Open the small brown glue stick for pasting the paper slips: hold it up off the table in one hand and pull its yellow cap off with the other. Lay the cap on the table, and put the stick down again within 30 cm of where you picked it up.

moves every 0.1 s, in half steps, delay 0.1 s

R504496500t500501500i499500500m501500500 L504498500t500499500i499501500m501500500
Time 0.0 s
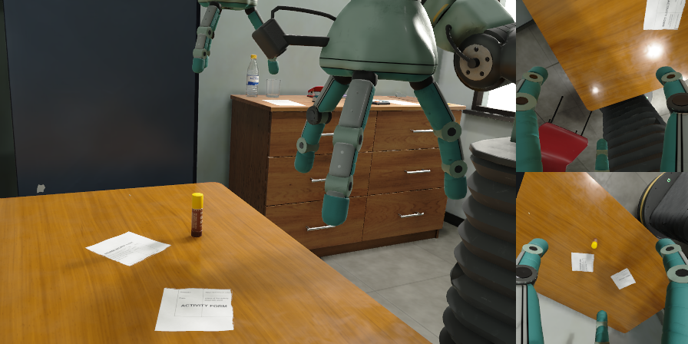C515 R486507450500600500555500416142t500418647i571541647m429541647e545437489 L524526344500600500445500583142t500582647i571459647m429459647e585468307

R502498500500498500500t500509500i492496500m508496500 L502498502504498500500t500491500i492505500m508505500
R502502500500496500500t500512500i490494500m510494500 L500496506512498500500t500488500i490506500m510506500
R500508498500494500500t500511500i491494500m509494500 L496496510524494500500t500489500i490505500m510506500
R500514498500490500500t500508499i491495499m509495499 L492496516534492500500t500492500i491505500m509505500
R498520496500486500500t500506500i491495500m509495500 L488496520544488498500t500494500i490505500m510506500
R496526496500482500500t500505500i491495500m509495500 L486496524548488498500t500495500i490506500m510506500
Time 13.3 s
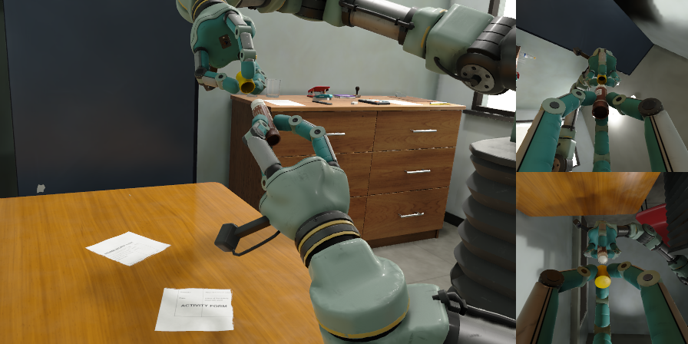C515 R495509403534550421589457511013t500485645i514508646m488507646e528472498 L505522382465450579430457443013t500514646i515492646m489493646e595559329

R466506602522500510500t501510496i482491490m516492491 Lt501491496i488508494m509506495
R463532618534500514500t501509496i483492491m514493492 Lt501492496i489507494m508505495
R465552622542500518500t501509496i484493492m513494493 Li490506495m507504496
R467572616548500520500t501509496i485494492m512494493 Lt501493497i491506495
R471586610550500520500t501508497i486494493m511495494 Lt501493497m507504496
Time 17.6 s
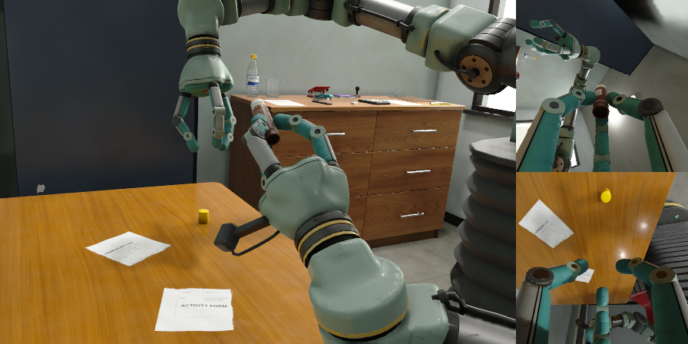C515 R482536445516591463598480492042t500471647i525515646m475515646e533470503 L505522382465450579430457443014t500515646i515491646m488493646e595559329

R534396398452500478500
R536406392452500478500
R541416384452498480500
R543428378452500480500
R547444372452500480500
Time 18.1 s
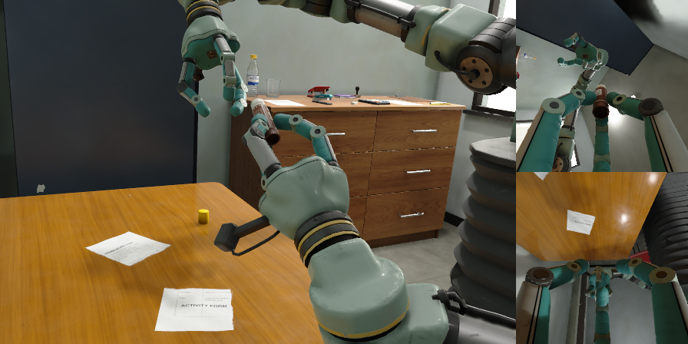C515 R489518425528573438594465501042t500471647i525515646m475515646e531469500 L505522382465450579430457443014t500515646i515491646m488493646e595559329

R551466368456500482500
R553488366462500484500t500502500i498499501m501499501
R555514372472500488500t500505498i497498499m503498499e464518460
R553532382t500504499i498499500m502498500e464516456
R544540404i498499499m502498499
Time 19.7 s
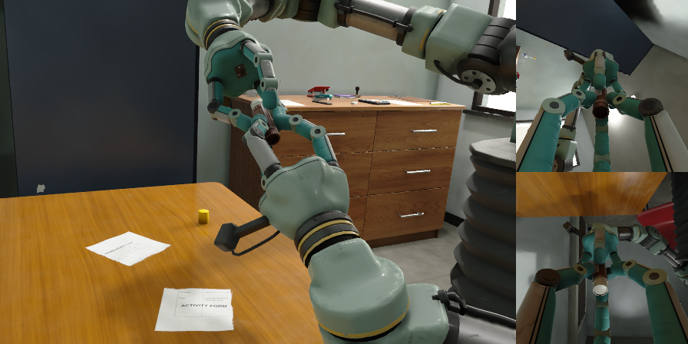C515 R502519389535550421589456512023t500481647i517510646m483510646e523472491 L505522382465450579430457443014t500515646i515492646m488493646e595559329

Rt500505500i496498500m504498500
Rt500499500i496498500m504498500
Ri496498500m500499500
Ri496498500
Ri496497500m499500499
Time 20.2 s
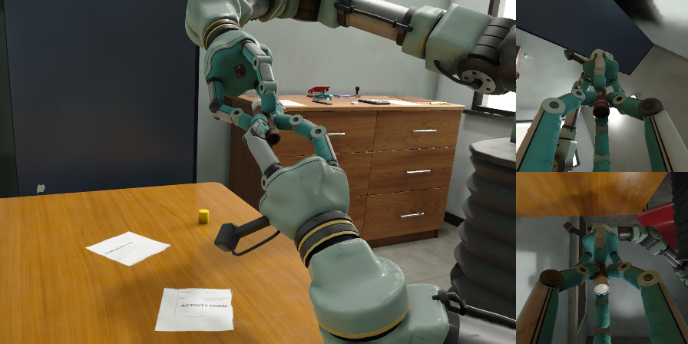C515 R502519389535550421589456512018t500481647i513508647m485509647e523472491 L505522382465450579430457443014t500515646i515492646m488493646e595559329

Rt500502499i499499499m502499499
Rt500506498i496497497m507497497
Rt500508497i493496496m510495496
Ri493496496
Ri493496496m508495496
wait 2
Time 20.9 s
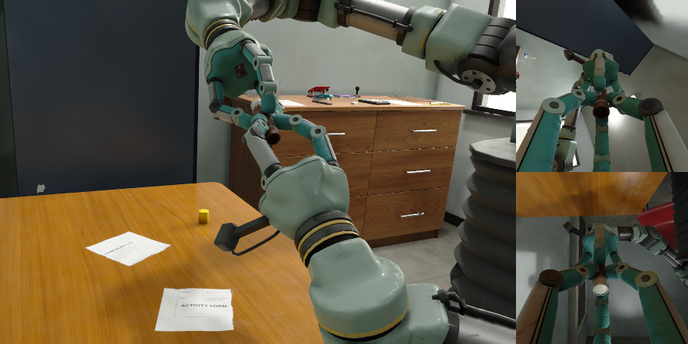C515 R502519389535550421589456512015t500483647i511506646m486508646e523472491 L505522382465450579430457443014t500515646i515492646m488493646e595559329

Lt501496498i494504497m504502498
R502496500 Lt500501500i499500500m501500500
Lt500502500i501499500m499499500
R502496502 Lt500503500i502499500m497499500
R498490510 Lt500503500i503498500m496498500
R494482524 Lt500508500i507496500m492496500
R482468550 Lt500515500i513493500m486492500
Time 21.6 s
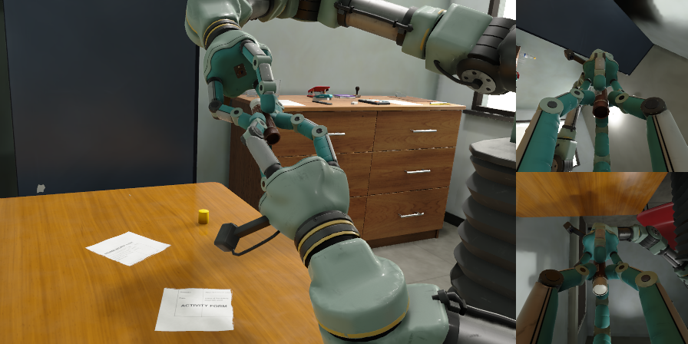C515 R502518390535550421589456512015t500483647i511506646m486508646e523472491 L505522382465450579430457443024t500520647i519489646m484491646e595559329

R472458576504500502500 Li510494500
R460460600514500506500
R453474614524500510500
R451498616536500516500t500507497m508494496
R453522612544500518500t500508496i491495496m510493495
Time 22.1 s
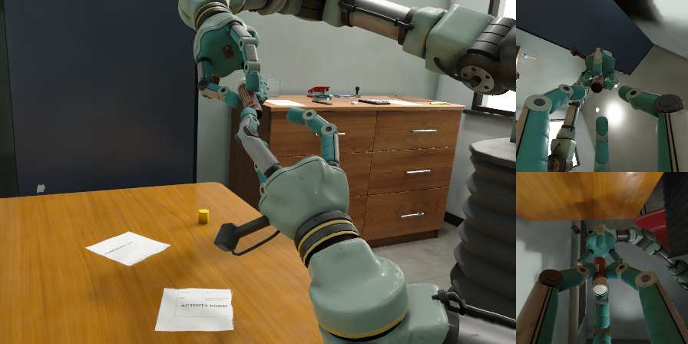C515 R495513405533556424591458509015t500483647i511506646m486508646e528471497 L505522382465450579430457443050t500533647i528483646m472484646e595559329

R456544604548500520500t500509496i490495495m511493494
R460560598550500520500e504480494
R462572590550500522500i491495495
R466580584550500522500
R468588578550500522500
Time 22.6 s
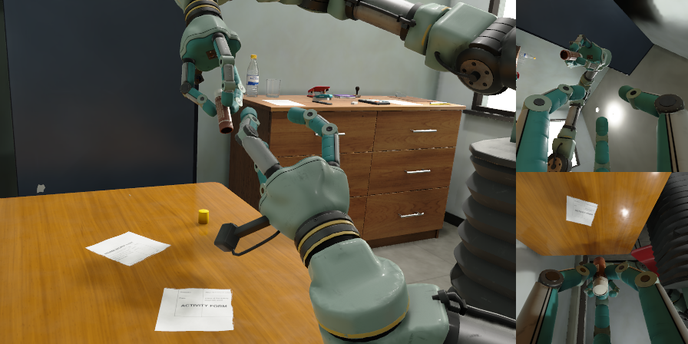C515 R486523424525579444595469498014t500483646i511506646m486508646e530467498 L505522382465450579430457443050t500533647i529483646m472484646e595559329

R470592572550500522500
R472598566552500522500
R476602560552500522500t500508497i492495496m510493495
R478608552550500522500t500509496i491495495m511493494
R482612546548500522500t500508497i492495496m510493495e468502452
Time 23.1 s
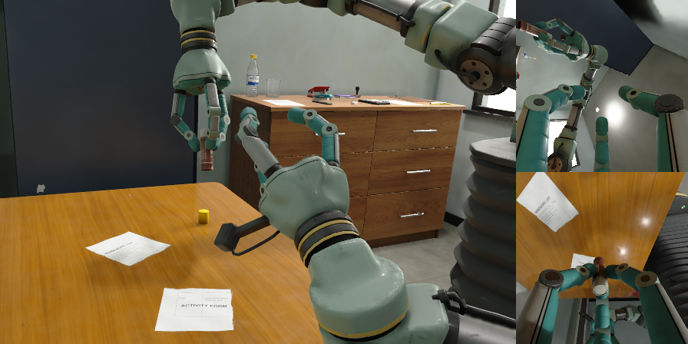C515 R479544439511596476599486490014t500483647i511506646m486508646e527464493 L505522382465450579430457443050t500533647i529483646m472484646e595559329

R486620538544500520500t500509496i491495495m511493494e462512446
R490624530538500518500e456524442
R494614520528500514500e460530450
R498594510
R502566504
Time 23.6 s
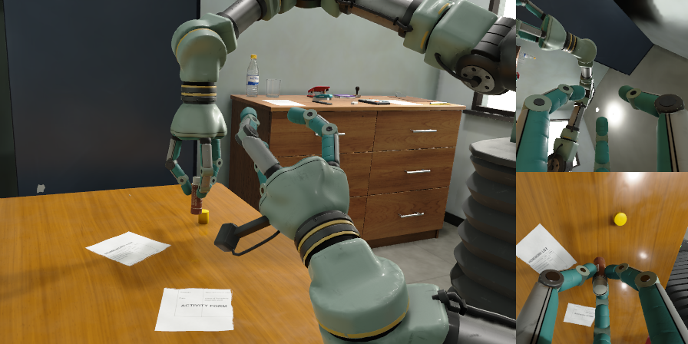C515 R477565445501600498599499488014t500483647i511506646m486508646e521467484 L505522382465450579430457443050t500533647i529483646m472484646e595559329

R502542502t501507496i493496496m509494495
Rt501506497i495497497m508495496
R502508500
hold
Ri494497497
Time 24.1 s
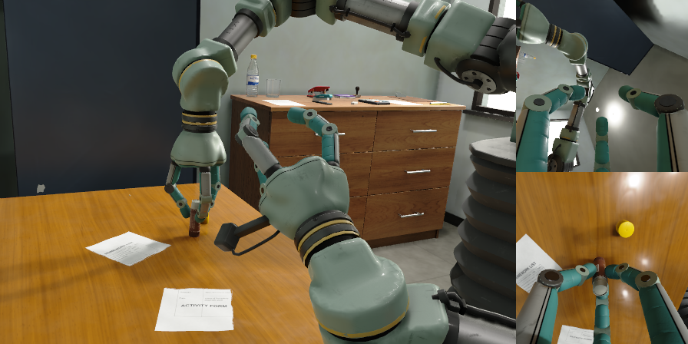C515 R476572446500600500599500488014t500483646i511506646m486508646e519470482 L505522382465450579430457443050t500533647i529483646m472484646e595559329

Rt501508497i493496497m509493495
Ri492495496m510493494
Rt500507497i493496497m508494496
R504500500t500502499i498499499m503498499
Rt500499500i501501500m499501500
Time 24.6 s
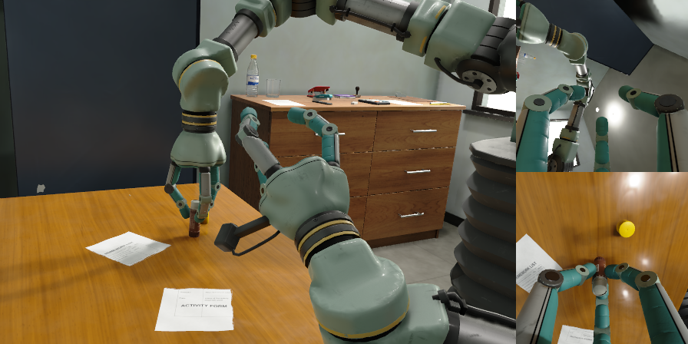C515 R476572446500600500599500488014t500483646i511506646m486508646e519470482 L505522382465450579430457443050t500533647i529483646m472484646e595559329

Rt500498500i502501500m498501500
R504496500t500497500i503502500m497502500
R504486500t500496500i504502500m496502500
R504470500t500489499i512507500m490506500
R504444500t500491500i512507501
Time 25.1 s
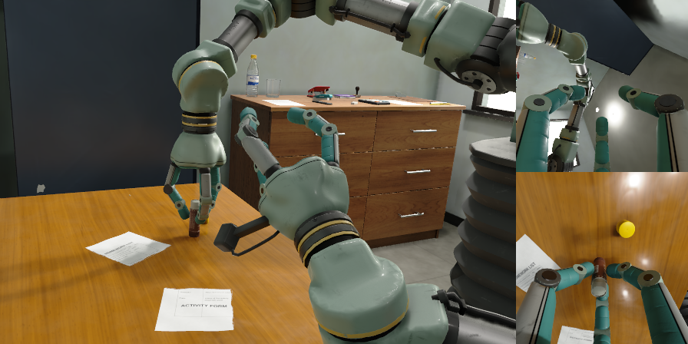C515 R476572446500600500599500488023t500478647i515508646m483510646e520469483 L504522382465450579430457443050t500533647i529483646m472484646e595559329

R506420500
R516396500
R530384498m498501500
R538390498
R540410500
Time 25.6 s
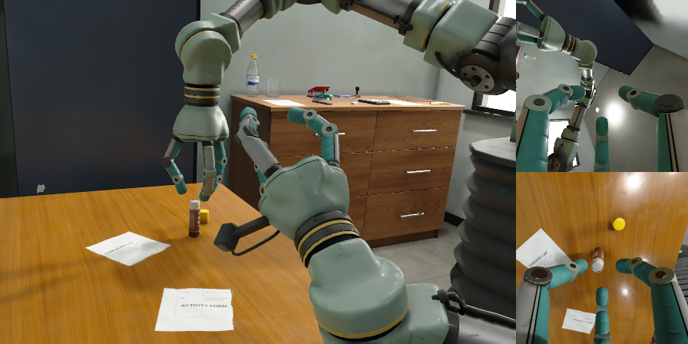C515 R479555445499600500599501488043t500470647i525515647m474515646e526460486 L505522382465450579430457443050t500533647i529483646m472484646e595559329

R530440500
hold
hold
hold
hold
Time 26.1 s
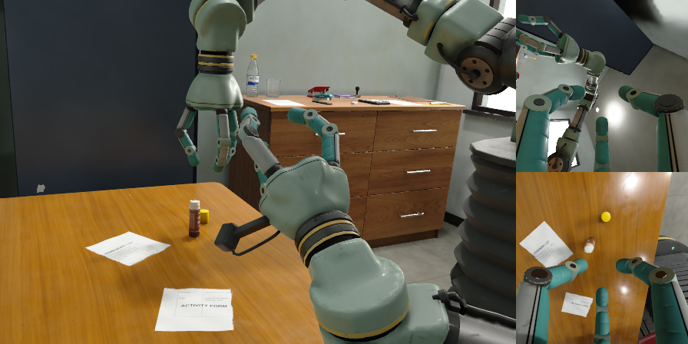C515 R483548446500600500599500488044t500470647i526515647m474515646e529456488 L505522382465450579430457443050t500533647i529483646m472484646e595559329

R504496500
hold
hold
hold
hold
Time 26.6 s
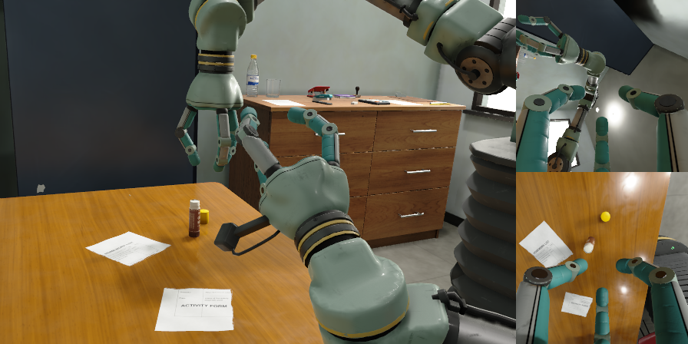C515 R483548446500600500599500488044t500470647i526515647m474515646e529455488 L505522382465450579430457443050t500533647i529483646m472484646e595559329

hold
hold
hold
hold
hold
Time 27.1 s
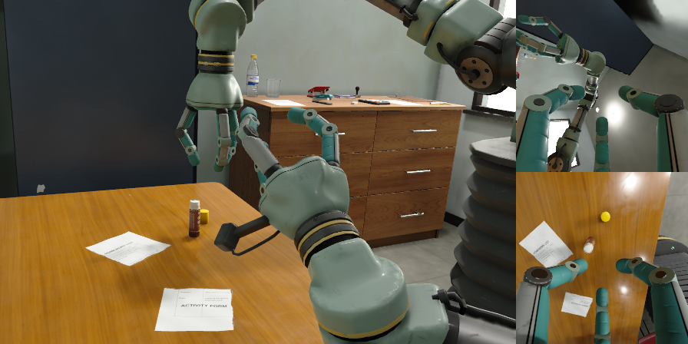C515 R483548446500600500599500488044t500470647i526515647m474515646e529455488 L505522382465450579430457443050t500533647i529483646m472484646e595559329

done
